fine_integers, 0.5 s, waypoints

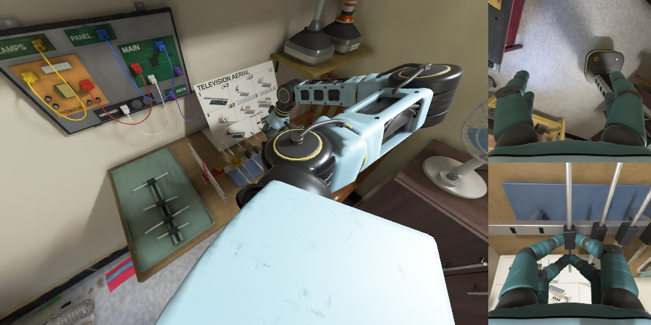R 197 -615 908, 20 -8 -98, 48 88 3, 9, tips 18 -12 130, 19 13 131, -19 5 130, -19 -5 130. L 304 439 1112, 0 0 -100, 0 -100 0, 112, tips 19 66 131, 19 -66 131, -19 -66 131, -19 66 131. Base. Head -66 52. Camera 81 -69 1416, 25 -56 -79, -91 -41 0
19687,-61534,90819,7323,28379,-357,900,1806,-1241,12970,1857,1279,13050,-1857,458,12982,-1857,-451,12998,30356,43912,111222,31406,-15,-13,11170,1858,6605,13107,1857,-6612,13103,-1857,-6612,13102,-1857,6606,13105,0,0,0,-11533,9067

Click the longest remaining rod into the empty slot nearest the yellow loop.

19604,-61541,88889,7325,28376,-363,0,1805,1397,11535,1957,-2988,9558,-1857,-3299,9619,-1857,3287,9643,30318,43985,111206,31405,-15,-2,11170,1858,6605,13107,1857,-6612,13103,-1857,-6612,13102,-1857,6606,13105,11,8,-1,-11528,9067
